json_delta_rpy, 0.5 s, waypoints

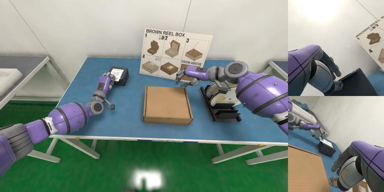R 566 -133 149, 17 37 -91, 38 83 41, 12, tips 15 33 124, 21 61 126, 4 61 125, -12 61 121. L 629 254 82, 86 -6 -50, -50 3 -87, 9, tips 15 -34 124, 21 -58 125, 4 -58 125, -13 -57 121. Base. Camera 141 8 555, 62 7 -78, 11 -99 0

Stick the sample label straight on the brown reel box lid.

{"right": {"position": {"x": 0.0, "y": 0.0, "z": 0.1}, "thumb": {"thumb_x": 0.1, "thumb_y": -0.2, "thumb_z": 0.0}, "index": {"index_x": 0.0, "index_y": 0.3, "index_z": -0.4}, "middle": {"middle_x": 0.0, "middle_y": -0.4, "middle_z": -0.5}, "ring": {"ring_x": 0.0, "ring_y": -0.1, "ring_z": 0.0}}, "left": {"position": {"x": 3.3, "y": 0.2, "z": 0.6}, "grip": 0.00, "thumb": {"thumb_x": 0.1, "thumb_y": -5.2, "thumb_z": 0.0}, "index": {"index_x": 0.0, "index_y": 7.9, "index_z": 0.1}, "middle": {"middle_x": 0.0, "middle_y": 7.6, "middle_z": 0.1}, "ring": {"ring_x": 0.0, "ring_y": 5.9, "ring_z": 0.0}}}
